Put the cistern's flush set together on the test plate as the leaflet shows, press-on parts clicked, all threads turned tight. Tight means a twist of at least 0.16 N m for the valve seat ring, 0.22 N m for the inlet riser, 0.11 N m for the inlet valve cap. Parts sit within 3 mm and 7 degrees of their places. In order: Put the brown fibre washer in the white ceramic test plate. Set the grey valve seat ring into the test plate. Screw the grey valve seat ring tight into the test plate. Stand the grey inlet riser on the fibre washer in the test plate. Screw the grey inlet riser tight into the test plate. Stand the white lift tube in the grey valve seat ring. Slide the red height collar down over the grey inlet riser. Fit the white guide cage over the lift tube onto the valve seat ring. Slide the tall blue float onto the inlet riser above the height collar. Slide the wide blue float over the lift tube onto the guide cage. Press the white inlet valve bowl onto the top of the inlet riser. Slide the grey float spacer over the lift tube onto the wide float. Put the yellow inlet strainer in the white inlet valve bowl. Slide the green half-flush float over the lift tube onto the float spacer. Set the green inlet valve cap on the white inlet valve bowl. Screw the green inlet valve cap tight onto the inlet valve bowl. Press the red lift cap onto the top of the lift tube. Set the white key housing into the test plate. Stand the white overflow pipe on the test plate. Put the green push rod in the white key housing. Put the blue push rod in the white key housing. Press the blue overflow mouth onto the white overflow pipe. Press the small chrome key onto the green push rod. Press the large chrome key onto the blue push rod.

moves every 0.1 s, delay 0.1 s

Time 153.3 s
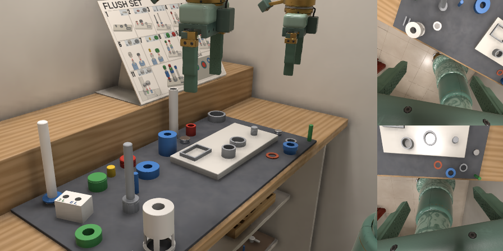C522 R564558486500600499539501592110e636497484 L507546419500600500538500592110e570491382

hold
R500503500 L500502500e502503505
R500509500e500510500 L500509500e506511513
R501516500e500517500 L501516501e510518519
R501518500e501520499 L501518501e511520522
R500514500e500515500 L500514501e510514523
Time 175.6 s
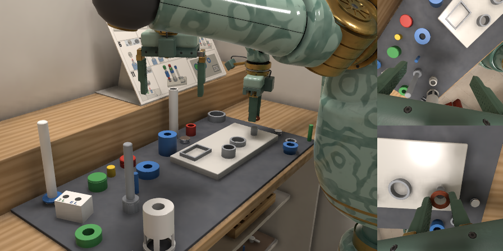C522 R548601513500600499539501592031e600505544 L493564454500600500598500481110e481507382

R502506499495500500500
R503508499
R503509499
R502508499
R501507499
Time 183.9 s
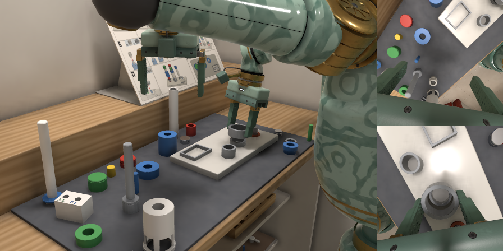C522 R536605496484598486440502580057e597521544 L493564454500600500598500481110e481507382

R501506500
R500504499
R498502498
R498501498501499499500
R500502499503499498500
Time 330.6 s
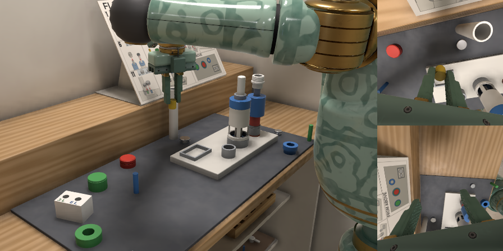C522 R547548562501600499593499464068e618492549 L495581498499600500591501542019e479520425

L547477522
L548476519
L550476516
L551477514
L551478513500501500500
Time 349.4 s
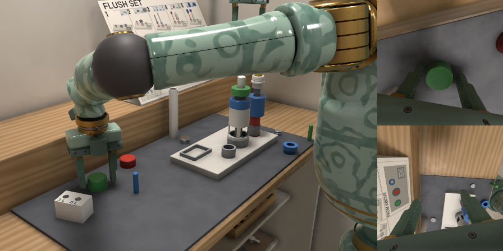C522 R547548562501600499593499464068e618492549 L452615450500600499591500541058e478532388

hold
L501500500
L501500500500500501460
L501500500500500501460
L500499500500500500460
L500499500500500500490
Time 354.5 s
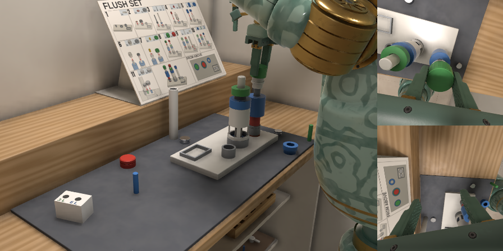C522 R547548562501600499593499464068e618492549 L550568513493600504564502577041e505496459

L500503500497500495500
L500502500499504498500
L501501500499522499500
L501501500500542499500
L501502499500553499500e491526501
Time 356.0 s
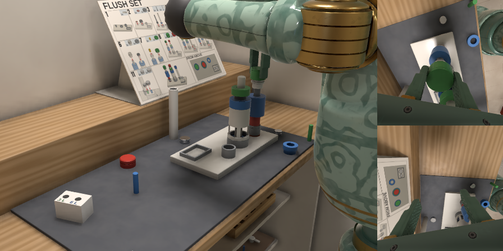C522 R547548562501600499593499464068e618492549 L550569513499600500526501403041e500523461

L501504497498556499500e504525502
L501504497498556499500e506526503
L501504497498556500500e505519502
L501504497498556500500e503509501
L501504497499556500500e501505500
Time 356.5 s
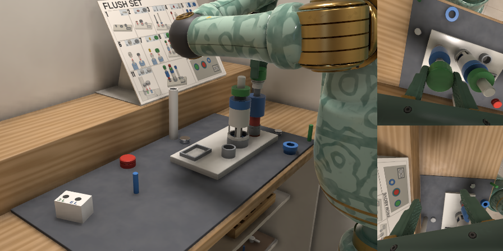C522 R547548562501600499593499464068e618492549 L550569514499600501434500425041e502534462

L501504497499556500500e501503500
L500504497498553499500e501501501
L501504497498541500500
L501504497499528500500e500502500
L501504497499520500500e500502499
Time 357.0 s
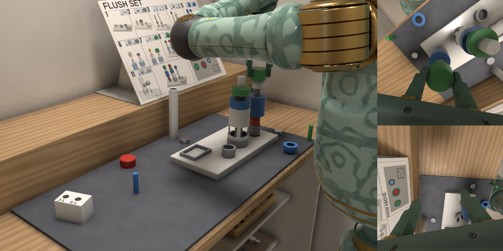C522 R547548562501600499593499464068e618492549 L550569514498600500400498501041e502535462

L501504497499519499500e500503499
L501504497499519499500e500502500
L501504497499521500500e500502500
L501504497499533499500e500502500
L501504497499543499500e500504499
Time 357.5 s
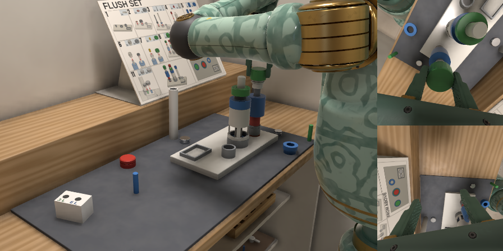C522 R547548562501600499593499464068e618492549 L549569514498600500407498537041e502535462

L501504497499532499500
hold
hold
hold
L500499499500500500500
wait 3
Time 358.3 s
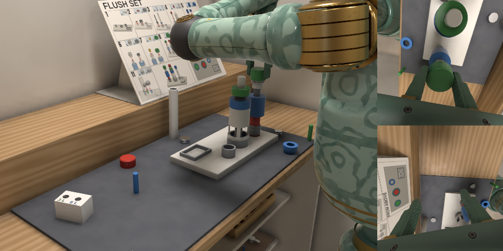C522 R547548562501600499593499464068e618492549 L549569514498600501426498567041e502535462

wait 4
L500499499500500500511
hold
hold
hold
L501501500499495500500
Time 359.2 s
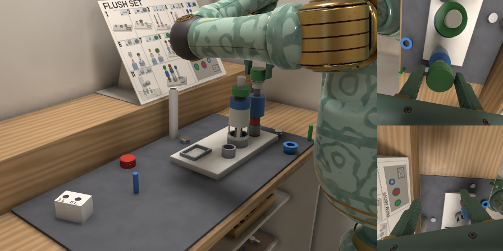C522 R547548562501600499593499464068e618492549 L549569513498600501426498567052e502535462

L501502499499476500500
L501503499500456500500
L500502499501446501500
L501500499501444501500e496480498
L501498500501444500500
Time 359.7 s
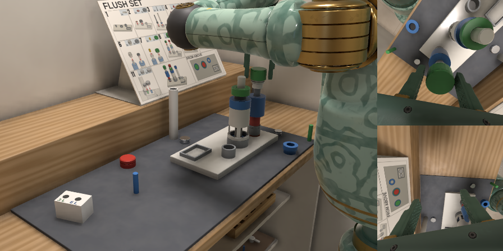C522 R547548562501600499593499464068e618492549 L550570513498600499401498511052e501529462

L500499500501444500500
L500499500500444500500
L500499500500445500500
L501498500500444501500
L501499500500443501500
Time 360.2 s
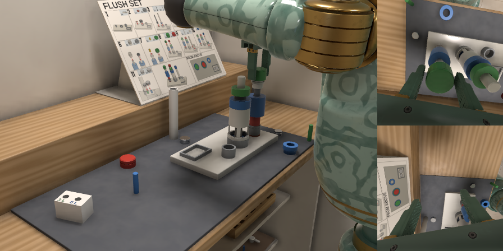C522 R547548562501600499593499464068e618492549 L550570513499600499438499422052e500518461

L501499500501444500500
L500499500501444500500
L500498500501445500500
L500498501500444500500
L500499500500445500500
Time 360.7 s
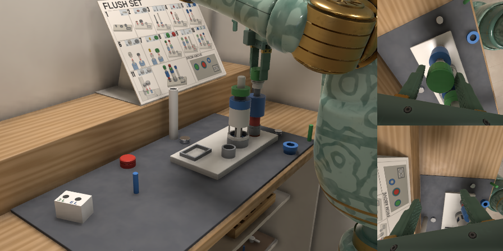C522 R547548562501600499593499464068e618492549 L550570513499600500534500406052e502505460

L500499500500449500500
L500499500500468500500
L501499500
L501499499500499500500
L500500499500501500460
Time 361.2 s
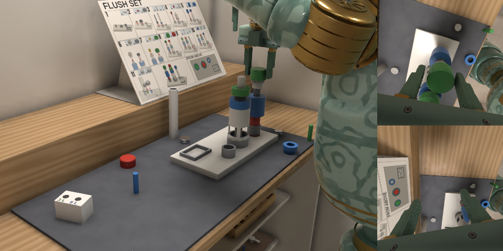C522 R547548562501600499593499464068e618492549 L550570513499600499580500440052e505498459

L500500499500500500460
L500500500500500500460
L500499500500500500490
L500499500500501500490
L500500500500515500490
L500500499500537500500
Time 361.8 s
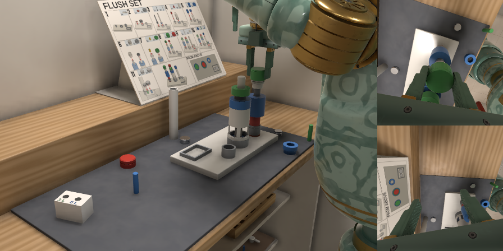C522 R547548562501600499593499464068e618492549 L550570513499600499580500440040e505498459

L500500499500552500500
L500500499499557500500
L500501499499558500500
L500501499499558500500
L499501499499557500500
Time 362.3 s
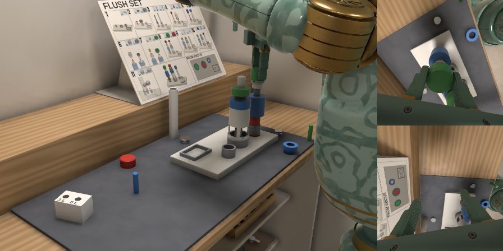C522 R547548562501600499593499464068e618492549 L550570513499600500506500400040e501508460

L499501499499558500500
L499502499498558500500
L500502499498558500500e501527504
L500502499498557500500
L500502499498558500500
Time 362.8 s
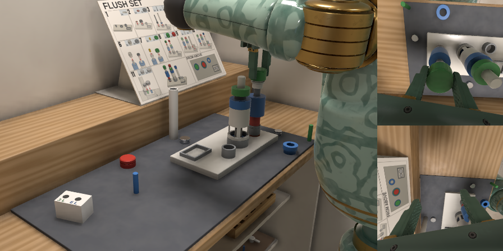C522 R547548562501600499593499464068e618492549 L550570513499600500417499444040e500521461

L500502499498558500500
L500502499499559500500
L501503499499558500500
L501503499498558500500
L501503499498557499500
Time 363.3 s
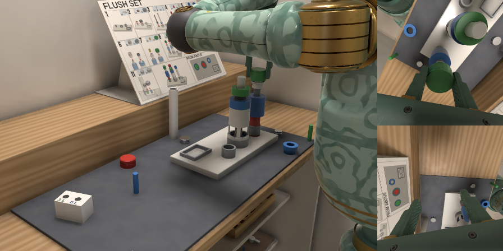C522 R547548562501600499593499464068e618492549 L549570513499600500410499544040e501532462

L501503499498558499500
L502503498499543499500
L502503498499521499500
L502503498498506499500
hold
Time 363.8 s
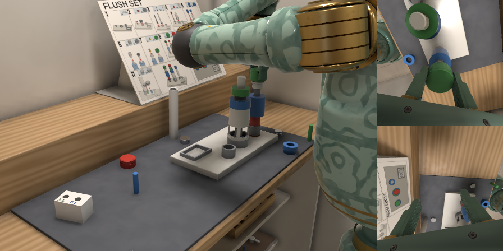C522 R547548562501600499593499464068e618492549 L549570514498600501468499595040e503539462

hold
L500500500500500500500
hold
hold
hold
hold
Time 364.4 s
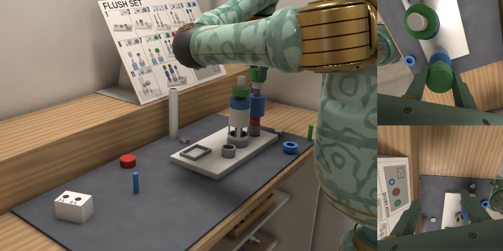C522 R547548562501600499593499464068e618492549 L549570514498600501470499595040e504540462

L500500500500500500500
hold
hold
hold
L500500500500500500511
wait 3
L501499499499493500500
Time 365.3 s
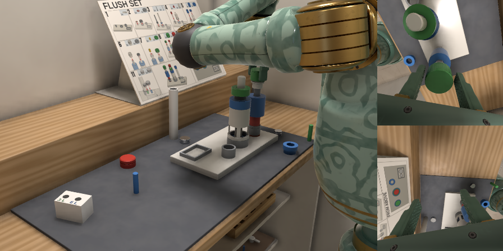C522 R547548562501600499593499464068e618492549 L549570514498600501470499595051e504540463

L502501498499472500500
L502502498500454500500
L501501499501446501500
L500499499501444501500e495482498
L501499500501445501500
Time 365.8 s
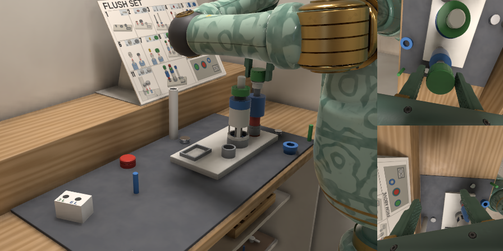C522 R547548562501600499593499464068e618492549 L549571513498600500418499558051e502533462

L501499500501445500500
L500499500501445500500
L500499500500445500500
L500499500500445500500
L501498500500445501500
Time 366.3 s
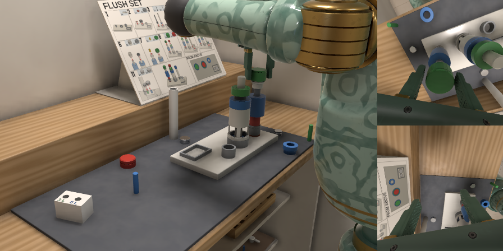C522 R547548562501600499593499464068e618492549 L550571513499600499407498462051e500522461

L501498500501445501500
L500499500501445501500
L500499500501445500500
L501499500500445500500
L501498500500445500500
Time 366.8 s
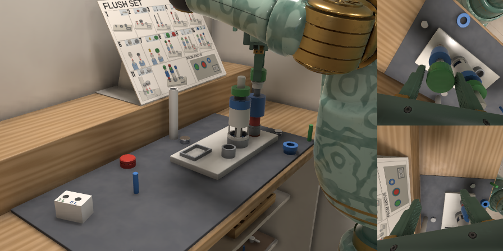C522 R547548562501600499593499464068e618492549 L550571513499600500481499402051e501510460

L500498500501445500500
L500499500501444500500
L500499500500445500500
L500499501500445500500
L501499500500445500500
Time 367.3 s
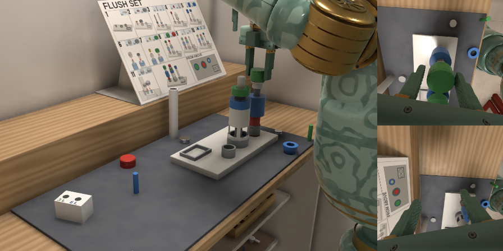C522 R547548562501600499593499464068e618492549 L550571513498600499572501431051e504499459

L501499500501445500500
L501498500501452500500
L500498500500471500500
hold
hold
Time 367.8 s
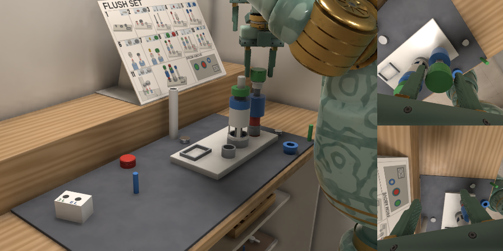C522 R547548562501600499593499464068e618492549 L550570513498600499600502500051e510489459

L500500499500501500460
L500500499500500500460
L501500499500500500490
L501500499500500500490
L501500499500501500490
L501500499500516500500
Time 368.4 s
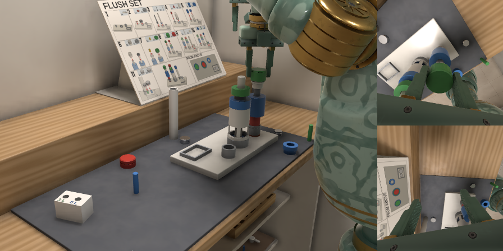C522 R547548562501600499593499464068e618492549 L549570513499600499600501500041e510489459

L501501499500538500500
L500501498500552500500
L500501498499557500500
L499501498499557500500
L499502498499556500500
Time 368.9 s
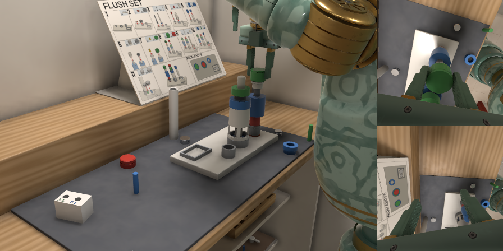C522 R547548563501600499593499464068e618492549 L550570513499600499572500431041e505497459

L499502499500557500500
L498502499499557500500
L498502499499556500500
L498502499499557500500
L497503500499557500500
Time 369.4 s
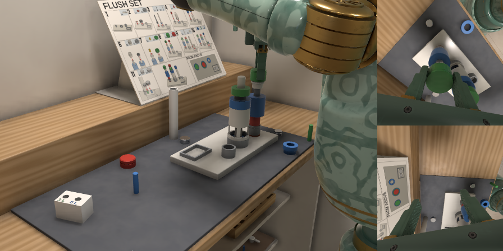C522 R547548562501600499593499464068e618492549 L550570513499600500480500402041e501509460

L497503500499557500500
L498503500499557500500
L498503501499556500500
L498503501499557500500
L499504501499556500500
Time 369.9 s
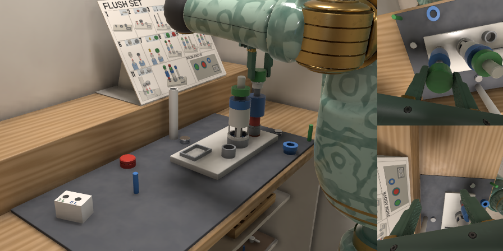C522 R547548562501600499593499464068e618492549 L550570513499600500406499466041e500521461

L499504501499548500500
L500504501499538500500
L500504501499527500500
L501504501499519500500
L501504501499515500500
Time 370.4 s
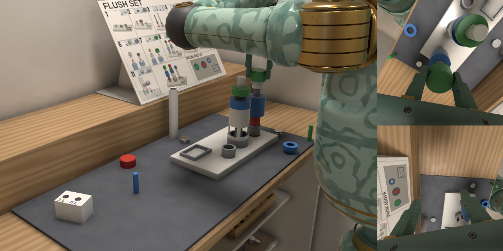C522 R547548562501600499593499464068e618492549 L549570513499600500406499534041e500529461

L501504501499514500500
L502504501499514500500
L502504501499514500500
L502504501499514499500
L502504501499514499500
